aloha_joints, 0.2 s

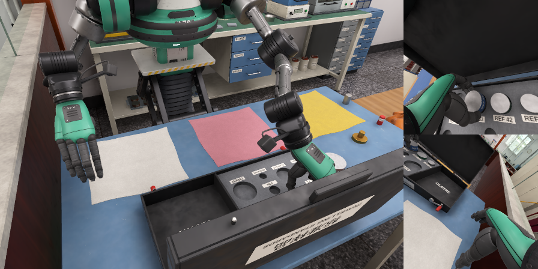R joints -6 35 20 131 38 -86 9, 410 -347 128, 0 1 -100, 100 0 0, 96, tips 15 -12 123, 21 106 124, 4 106 125, -13 107 122, -28 104 102. L joints 65 8 -59 55 17 -77 69, 669 80 66, 1 0 -100, -89 -45 0, 46, tips 15 -14 124, 24 -75 125, 6 -75 125, -10 -42 56, -22 -42 51. Torso joints 281. Base. Camera 925 -301 546, -72 33 -61, 41 91 1
[1.136, 0.134, -1.038, 0.965, 0.296, -1.341, 1.210, 0.48, 0.015, -0.014, 0.124, 0.024, -0.075, 0.125, 0.006, -0.075, 0.125, -0.010, -0.042, 0.056, -0.022, -0.042, 0.051, -0.105, 0.607, 0.352, 2.280, 0.670, -1.499, 0.162, 1.00, 0.015, -0.012, 0.123, 0.021, 0.106, 0.124, 0.004, 0.106, 0.125, -0.013, 0.107, 0.122, -0.028, 0.104, 0.102, 0.281, 0.000, 0.000, 0.000]

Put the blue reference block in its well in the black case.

[1.132, 0.135, -1.038, 0.966, 0.293, -1.338, 1.212, 0.33, 0.016, -0.029, 0.122, 0.023, -0.068, 0.124, 0.006, -0.068, 0.123, -0.010, -0.042, 0.056, -0.021, -0.041, 0.051, -0.106, 0.607, 0.353, 2.281, 0.670, -1.498, 0.162, 1.00, 0.015, -0.012, 0.123, 0.021, 0.106, 0.124, 0.004, 0.106, 0.125, -0.013, 0.107, 0.122, -0.028, 0.104, 0.102, 0.281, 0.000, 0.000, 0.000]
